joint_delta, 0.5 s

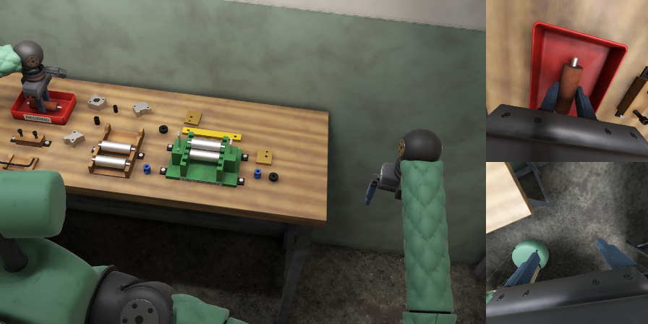R joints -59 84 85 108 96 -116 14, 511 -714 235, 0 0 -100, 0 -100 0, 110. L joints 94 63 -94 104 91 -88 -42, 758 411 28, 0 0 -100, -99 -13 0, 31. Torso joints 547. Base. Camera -305 -482 1228, 64 12 -76, 25 -97 6

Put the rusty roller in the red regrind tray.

R498499498501499503500500 L496500493499496512499514 T503
